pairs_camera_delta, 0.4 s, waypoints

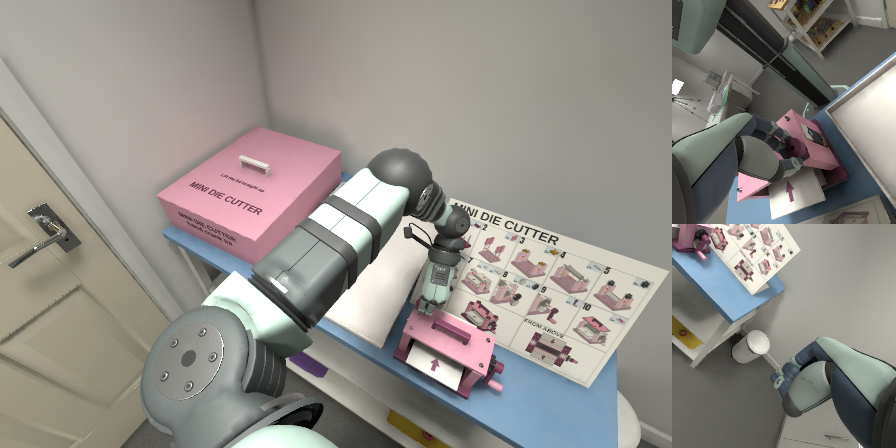R 515 511 214, 0 70 71, 55 -59 58, 0, tips 18 37 68, 15 38 104, 5 37 62, -9 34 56. L 202 183 703, 3 70 71, 30 -69 66, 12, tips 14 -26 104, 20 -57 106, 5 -44 104, -8 -36 47. Base. Head 54 46. Camera 754, 0 -70 -72

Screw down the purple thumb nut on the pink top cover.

R: position x=+0 y=+0 z=+0 rotation rx=+0.1 ry=+0.0 rz=+0.5 thumb thumb_x=+1 thumb_y=+0 thumb_z=+0 index index_x=-1 index_y=+1 index_z=+0 middle middle_x=+0 middle_y=+0 middle_z=+0 ring ring_x=+0 ring_y=+0 ring_z=+0 | L: position x=-4 y=-2 z=+2 rotation rx=+0.4 ry=-3.7 rz=-3.1 grip=+3 thumb thumb_x=+0 thumb_y=+2 thumb_z=+0 index index_x=+0 index_y=-1 index_z=+0 middle middle_x=+0 middle_y=-1 middle_z=+1 ring ring_x=+0 ring_y=+1 ring_z=+1 | base forward=+0 left=+0 turn_left=+0.0 | head pan=-0.1 tilt=+0.0
